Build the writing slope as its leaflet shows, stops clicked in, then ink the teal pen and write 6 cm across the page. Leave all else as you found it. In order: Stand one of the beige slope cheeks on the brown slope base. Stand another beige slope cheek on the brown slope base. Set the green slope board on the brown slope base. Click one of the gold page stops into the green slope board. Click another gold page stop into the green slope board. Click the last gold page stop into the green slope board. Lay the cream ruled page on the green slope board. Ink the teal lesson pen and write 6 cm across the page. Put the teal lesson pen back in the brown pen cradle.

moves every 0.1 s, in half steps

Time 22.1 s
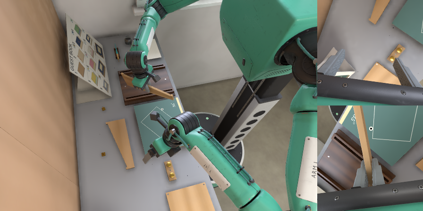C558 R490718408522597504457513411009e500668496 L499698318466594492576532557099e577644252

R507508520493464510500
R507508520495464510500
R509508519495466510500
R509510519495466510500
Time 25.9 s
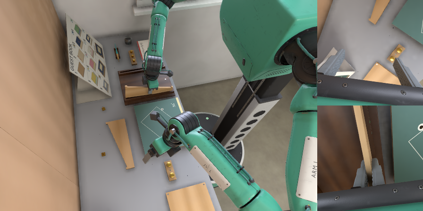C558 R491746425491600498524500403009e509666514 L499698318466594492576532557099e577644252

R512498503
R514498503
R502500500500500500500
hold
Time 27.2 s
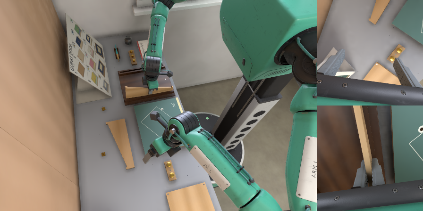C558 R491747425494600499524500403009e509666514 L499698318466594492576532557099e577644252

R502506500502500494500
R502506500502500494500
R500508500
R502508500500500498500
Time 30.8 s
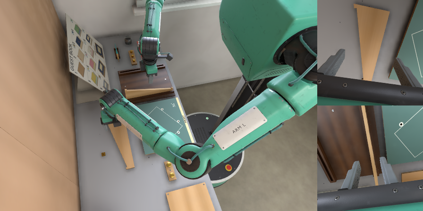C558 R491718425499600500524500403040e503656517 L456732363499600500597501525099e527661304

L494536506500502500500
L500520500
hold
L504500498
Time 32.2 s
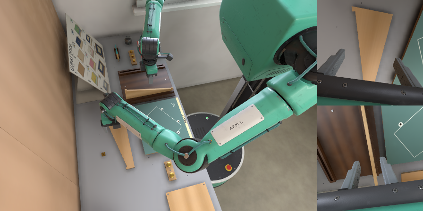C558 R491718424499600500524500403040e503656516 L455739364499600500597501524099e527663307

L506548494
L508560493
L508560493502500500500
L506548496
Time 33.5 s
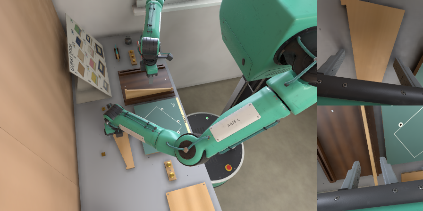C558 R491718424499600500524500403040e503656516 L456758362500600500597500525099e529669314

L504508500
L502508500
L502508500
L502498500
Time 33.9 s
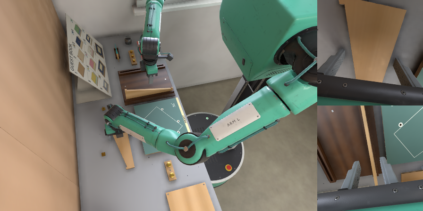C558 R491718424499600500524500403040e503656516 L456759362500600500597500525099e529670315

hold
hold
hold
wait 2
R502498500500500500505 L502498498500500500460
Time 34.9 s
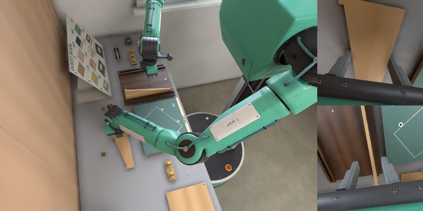C558 R491718425499600500524500403045e503656517 L456759362500600500597500525073e529670315

L502488498500500500490
L502470498500500502490
L502450498
L504434498
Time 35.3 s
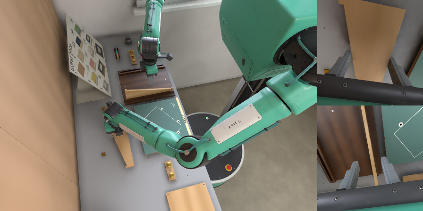C558 R491718425499600500524500403045e503656517 L456752362499600500597501525073e529668312

R504498498 L506418502502506502500
L510410503504512506500
L515418509509520511500
L519438511511526515500
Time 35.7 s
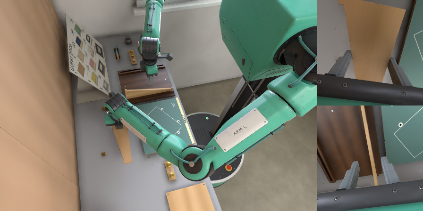C558 R491718424499600500524500403045e503656517 L458735364493600505599506514073e530664302

L523456513511530517500
L523466515511530519500e521492457
L523472515511530519500
L523472515511530519500
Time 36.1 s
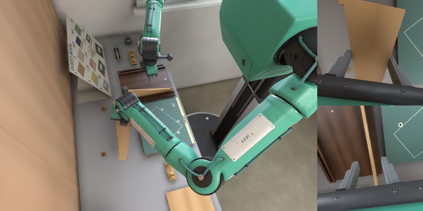C558 R491718424499600500524500403045e503656517 L463728367482597516598520492073e535663292

L523476515513530519500
L523478515513530519500
L523478515511530519500
L525476516511530519500
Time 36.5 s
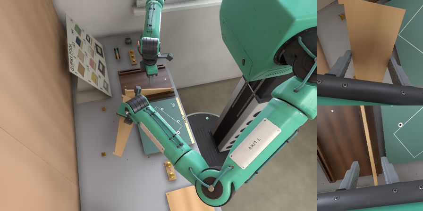C558 R491718424499600500524500403045e503656517 L467723370473592529590535473073e541662285

L525476516511530519500
L525478516511530519500
L525478514513530519500
L525476514513530519500
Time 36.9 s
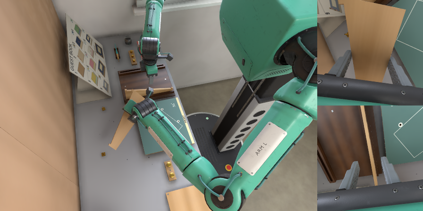C558 R491718424499600500524500403045e503656517 L472719374469584544576550458073e547661279

L527476516511530519500
L527476516511530519500
R497492492496500500500 L527476516511530519500
R493484480490500499500 L527476514511530519500
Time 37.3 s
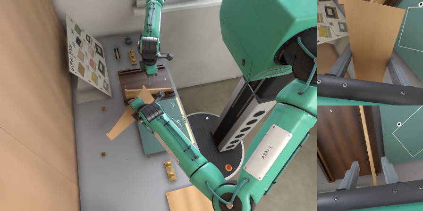C558 R491717423499600498524498403045e503656516 L478714378469576557557563448073e551660274

R486470465484500495500 L527476516513530519500
R479458449476500494500 L529476514513530519500
R474448436469500492500 L529474514511530519500
R471442430465500490500 L529474514511530519500
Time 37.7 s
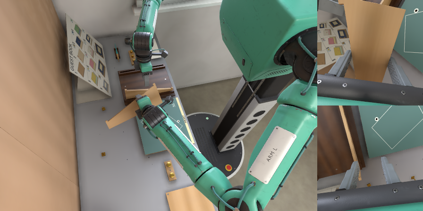C558 R486708412505598479523478405045e501655515 L483709381473566570535575443073e554657270

R471438426463500490500 L527476516511528517500
R469438428461500490500 L525480512509526515500
R472442434463500490500 L521484509507520514500
R474446440467500492500 L514488507507514510500
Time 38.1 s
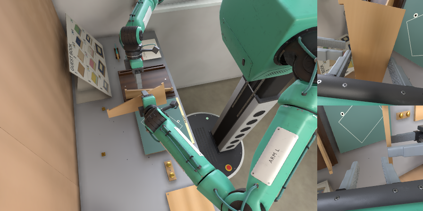C558 R479696397512588454521452415045e499655512 L488705383479559578517581444073e555656268

R481458451476500494500 L510492505504508506500
R488468467484500495500
R495482482490500499500
L502498502
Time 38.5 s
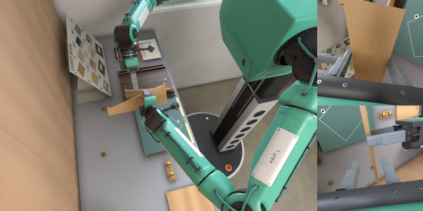C558 R476690390514582445520443420045e497656509 L488705383480557580514582445073e556656268

R502498500
hold
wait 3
R504500502
hold
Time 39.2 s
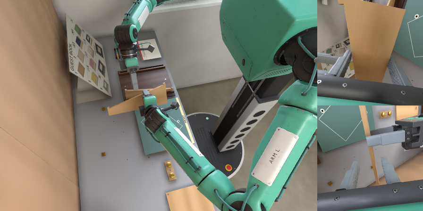C558 R476690391514582444520443421045e498657509 L488705384480557580514582445073e556656268

hold
hold
B496502496
B485506485
R506496500500500500500 B471512471
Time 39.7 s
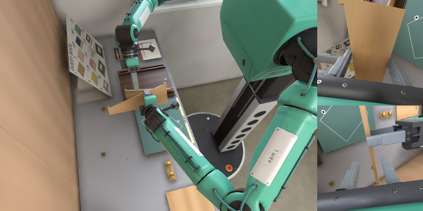C558 R477691392513582444518443420045e502657511 L489705385482557580514582444073e556656269

B459518459
B451522451
B448523448
B450523450
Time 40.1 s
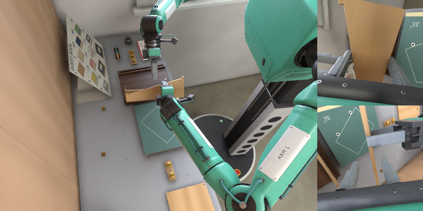C558 R500690406505582443508443418045e539657519 L511704397492557582505582443073e559656272

B456520456
B467515466
B481508480
R496502502
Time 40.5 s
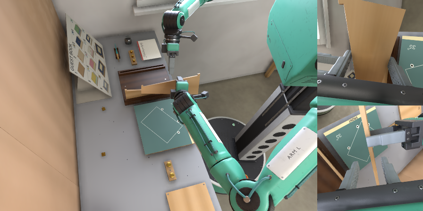C558 R516690412499582443499443418045e566657521 L526705403501557582499582443073e560656274

hold
hold
hold
hold
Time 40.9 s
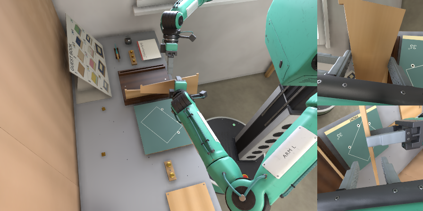C558 R514691413500582443499443418045e566657522 L524705403501557582500582443073e560656274

hold
hold
hold
hold
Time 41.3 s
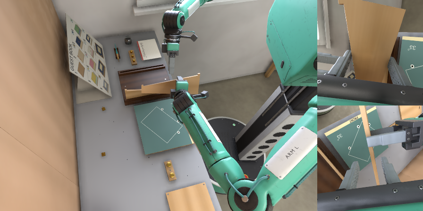C558 R515690413499582443499443418045e566657522 L525705403501557582500582443073e561656274

hold
R503508490
R503522478
R502536466502500500500
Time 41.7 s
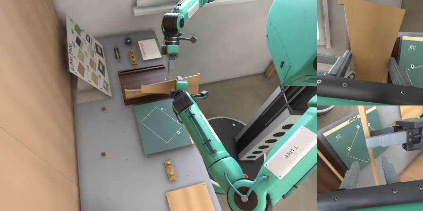C558 R515693411500582443499443418045e565658520 L525705403501557582500582443073e561656274

R500544462
R502546462
R504542466500498502500
R504534474
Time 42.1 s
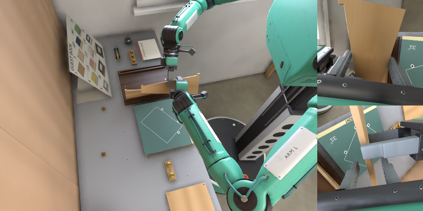C558 R515702403500582443500443418045e564663513 L525705403501557582500582443073e561656274

R503524484
R501510492
hold
hold
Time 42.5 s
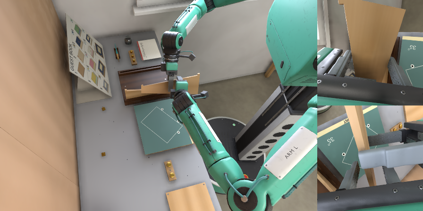C558 R515706400500582443500443418045e564665511 L525705403501557582500582443073e561656274

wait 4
R502498502
hold
hold
hold
R502498500500500500460
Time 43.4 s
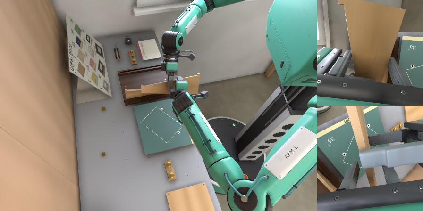C558 R515706401500582443500443418045e564665511 L525705403501557582500582443073e561656274

R502498500500500500460
R502498500500500500461
hold
hold
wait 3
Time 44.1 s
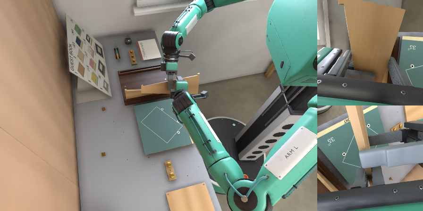C558 R515706401500582443500443418009e564665511 L525705403501557582500582443073e561656274

L502498500500500500526
hold
hold
hold
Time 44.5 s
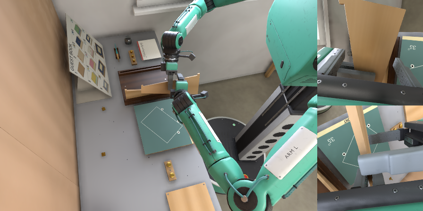C558 R515706401500582443500443418009e564665511 L525705403501557582500582443099e561656274

L504494494
L503484480
L501470460
L502458440
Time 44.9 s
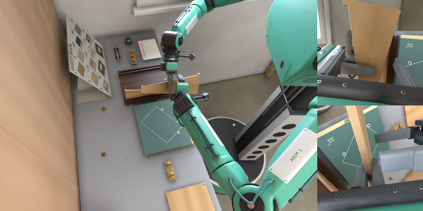C558 R515706401500582443500443418009e564665511 L525701397501557582500582443099e562654270

R500498502500504500500 L501454428498492498500
R498498506500510498500 L497462426497480492500
R495500514502516494500 L496472436495472488500
R489502523501524492500 L495484448495468488500
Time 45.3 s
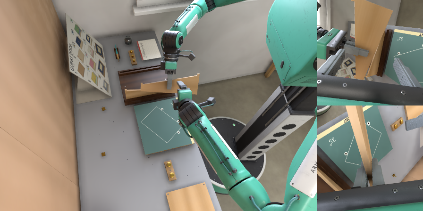C558 R514706402497583444491444418009e564665512 L524693382491560580514580442099e570646259

R484504529501530492500 L493492460493466486500e520474473
R484506531501532490500 L496498466493466486500e517482481
R484506533501534490500 L496500468493466488500e519492485
R484506533501536490500 L496502468493466486500e521500489
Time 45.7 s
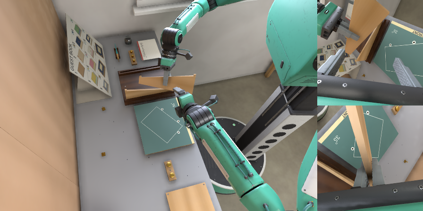C558 R509708409490584446467446423009e568666515 L522693374478565573536575444099e576642253

R484506533501536490500 L496504470495466486500e519504491
R482504533501536490500 L496504470495464488500
R482504533501536490500 L496504470493464488500
R484506533501536488500 L496502470493466486500
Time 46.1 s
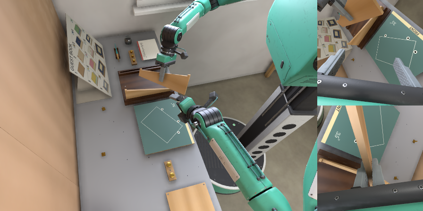C558 R505709416483585451443451435009e571666517 L521694368466570563556568453099e580643251

R486506533501536488500 L496502470493466486500
R484506535503536490500 L496504470493466486500
R484506535503534490500 L496504470493466488500
R484506535501534490500 L498504468493464486500
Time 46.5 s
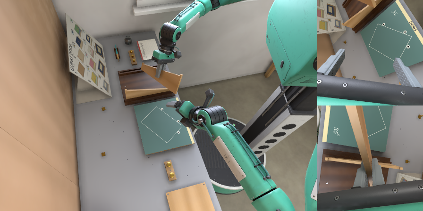C558 R502711423478588457424457452009e573667519 L520695361459577550573560467099e583645251

R484506533501536490500 L498502468495466486500
R484506535501536490500 L500502468493466486500
R484504535501536490500 L500504468493466488500
R484506535501536490500 L500504470493466488500
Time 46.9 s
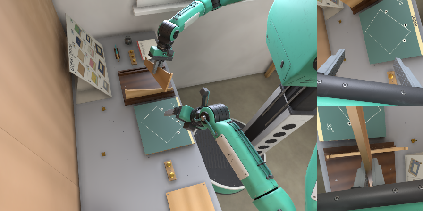C558 R498713431474590464410464474009e575668519 L519696354456583535585551485099e584646251

R486506533501536488500 L500502468493466486500
R486506533501534488500 L500502468493466486500
R486506533503534490500 L500502470493466488500
R486506533503536490500 L502502470493466488500
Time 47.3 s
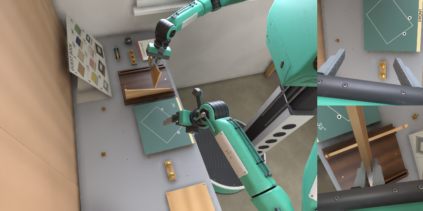C558 R494715438474593473404472498009e575668519 L519697347457588520590543505099e583647252

R486504535501536490500 L502502470493466486500
R486504535501536490500 L502502468493466486500
R486506535501536490500 L502502470493468488500
R486506533501536490500 L502502474495470488500
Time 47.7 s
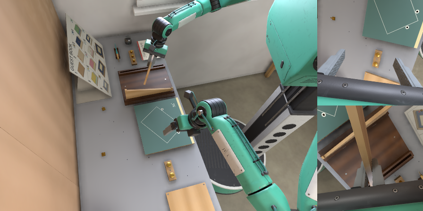C558 R491716445475595480405480524009e575669518 L519698340462592506590535526099e581649254

R486504533501534490500 L501502480495476490500
R488504533503534488500 L501500484496484494500
R486504533501536488500 L503498492498492498500
R488506533501536490500 L504498496500496498500
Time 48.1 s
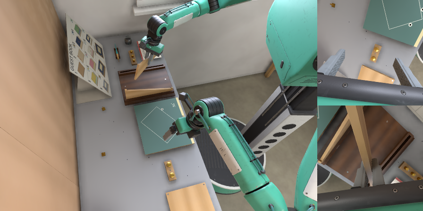C558 R487718452479597487414488549009e573670516 L519698337466594501588532535099e580649255

R488506535503536490500
R488504535503534490500
R488504533501534490500
R488506533501536490500
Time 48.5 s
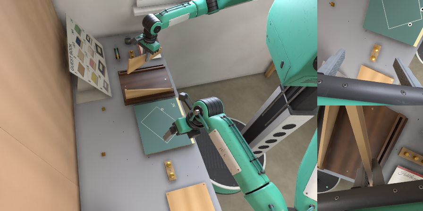C558 R484719460485599494428493569009e572670514 L519698337466594500588531535099e580649255

R488504533501536490500
R488504533501536490500
R488508531501534490500
R488512531501534490500
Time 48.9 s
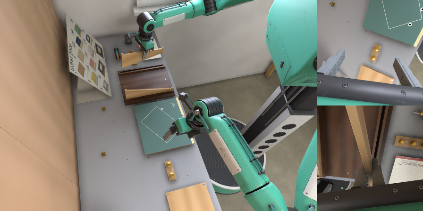C558 R481721467492600497449498586009e569670511 L519698337466594500588531535099e580649255

R490518533503536490500
R490528533503536490500
R490542527501530492500
R493558520502522494500
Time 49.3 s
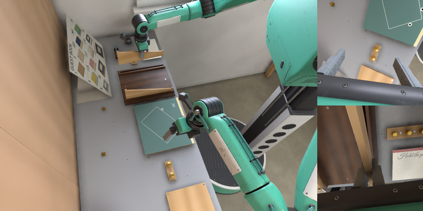C558 R479729473499600500471500596009e567671507 L519698337466594500588531535099e580649255

R499562512500514496500
R502548506
R502526502500500502500
hold
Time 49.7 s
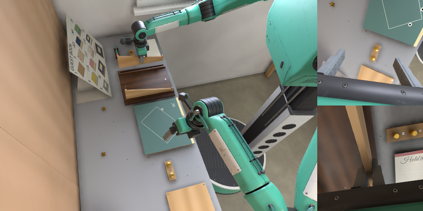C558 R478739474500600500475500597009e567674504 L519698337466594500588531535099e580649255

R502500500
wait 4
L502498502
hold
L502500502
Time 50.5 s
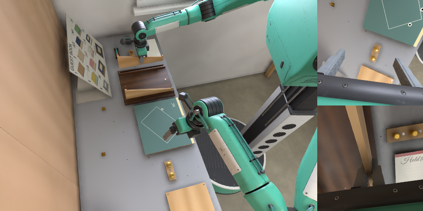C558 R478739474500600500475500597009e567674504 L519698337466594501588531535099e580649255

hold
hold
R502498496500500504500
R501500492498502506500
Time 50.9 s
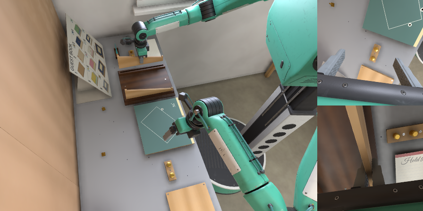C558 R478739473498600500475500597009e567674504 L519698337466594501588531535099e580649255

R501502488497502510500
R499502486497500512500
R499504488499500510500
R499502492499502508500
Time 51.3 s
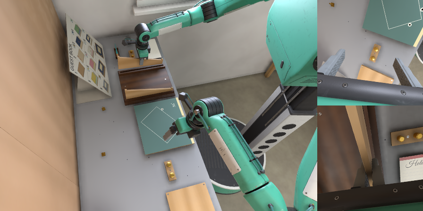C558 R478740471491600498476499597009e570676504 L519698337466594501588531535099e580649255

L502498500
R502498498
hold
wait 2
R502502502
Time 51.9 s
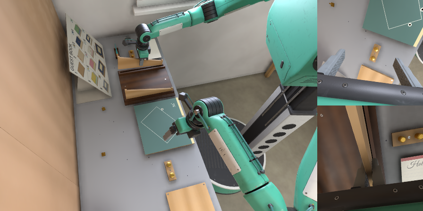C558 R478740470490599498476500597009e571676505 L519698337466594501588531535099e580649255

R502508502
R502510500
R502508500
R502508502
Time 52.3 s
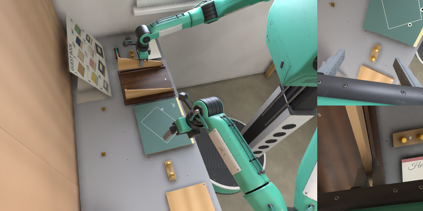C558 R478742470490599498476500597009e570677504 L519698337466594501588531535099e580649255

R504508502
R506506502
R508504501
R510500503
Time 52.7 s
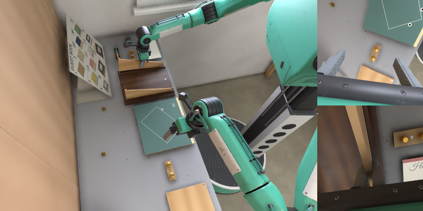C558 R478744471490599498476500597009e571677504 L519698337466594501588531535099e580649255

R512498503
R512498503
R512498503
R512498503
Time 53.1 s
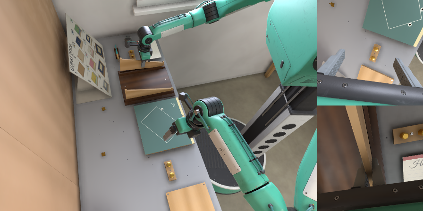C558 R480744471489599498476500597009e573678505 L519698337466594501588531535099e580649255

R502500500
hold
hold
hold
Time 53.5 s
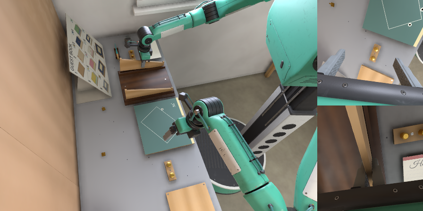C558 R480745471490599498476500597009e573678505 L519698337466594501588531535099e580649255

hold
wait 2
R502502502500500496500
R500506502502500494500
R500508500501498492500
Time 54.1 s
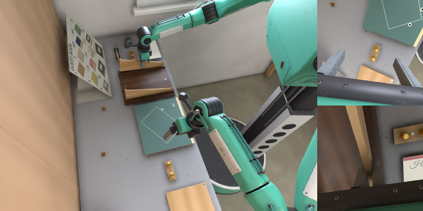C558 R480745471492600498476500597009e571677504 L519698337466594500588531535099e580649255

R502506500502498494500
R502506502502500494500
R502506502502500496500
R502508500502500496500
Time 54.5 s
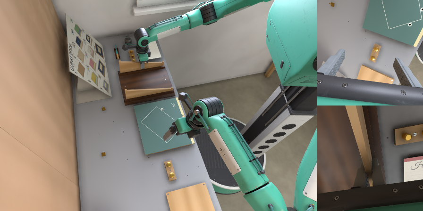C558 R479747471497600499476500597009e569677501 L519698337466594501588531535099e580649255

R502508502
R502508502
R502508502
R502508502
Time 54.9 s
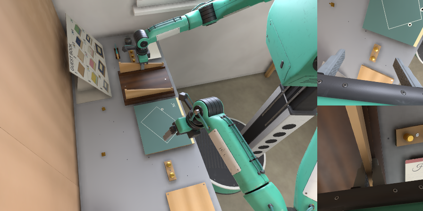C558 R479750471498600500476500597009e568677500 L519698337466594501588531535099e580649255

R502508502
R502508502
R502512502
R500500502500500500500
